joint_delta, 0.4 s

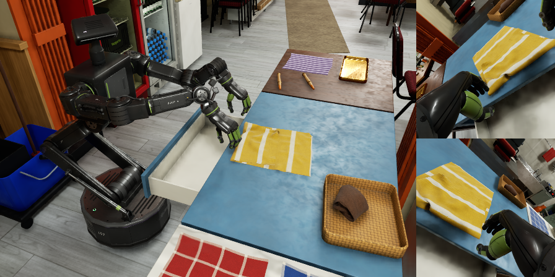R joints 101 18 -94 56 75 -67 42, 693 -125 877, 0 0 -100, 100 -1 0, 36, tips 15 21 124, 21 72 125, 4 72 125, -12 72 122, -28 75 109. L joints 73 12 -38 71 30 -94 30, 653 114 874, 0 0 -100, -100 1 0, 36, tips 15 -21 124, 21 -72 125, 4 -72 125, -13 -73 122, -27 -75 109. Torso joints 231. Base. Camera 1051 -1153 1661, -32 75 -58, 92 38 -3

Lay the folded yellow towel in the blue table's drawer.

R476421513329520531405501t500500500i500500500m500501500r500500500l500499500 L586431488221502645420501t500500500i500499500m500500499r500500500l500500500 B500500500
